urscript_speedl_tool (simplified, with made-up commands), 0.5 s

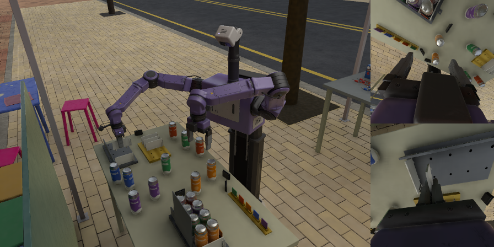R -436 944 1454, 1 100 0, -45 0 89, 7. L 21 726 1103, 0 100 0, -73 0 68, 94. Base. Camera 1057, -3 49 87, 100 6 0

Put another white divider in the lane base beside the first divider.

right: speedl(in_tool([0.008, 0.003, 0.035, 0.00, 0.00, 0.00]), a=5)
right: rq_move(255)
left: speedl(in_tool([0.000, 0.000, 0.000, 0.00, 0.00, 0.00]), a=5)
left: rq_move(0)
set_base([0.000, 0.000, 0.000])
